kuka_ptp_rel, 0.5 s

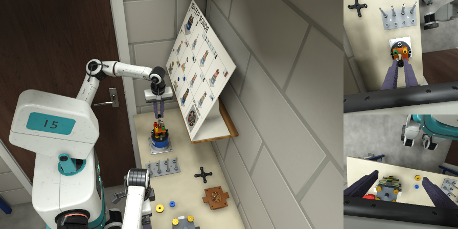R joints 139 52 -100 124 -49 97 -108, 295 -195 262, 0 0 -100, 0 100 0, 128. L joints 139 47 -127 89 -59 94 -60, 467 311 246, 0 0 -100, -100 4 0, 17. Torso joints 340. Base. Camera 280 -642 1254, 18 67 -72, 97 -25 1

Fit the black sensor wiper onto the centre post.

L: PTP_REL {A1 -0.69, A2 0.45, A3 -0.15, A4 0.91, A5 -0.62, A6 -0.99, A7 0.38}
L: GRIP(0.2)
